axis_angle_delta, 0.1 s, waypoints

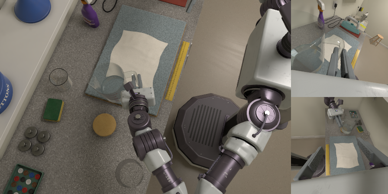R 429 -80 1307, 16 79 -60, 95 4 31, 104. L 490 150 1151, 35 -84 -41, -91 -42 7, 9. Camera 339 498 2045, 10 -30 -95, -95 -31 0

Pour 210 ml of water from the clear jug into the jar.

right position: 0.0 0.0 -0.1
left position: -4.5 2.8 -0.2; rotation: -0.16 0.21 -0.96 6.2; gripper: 0.0
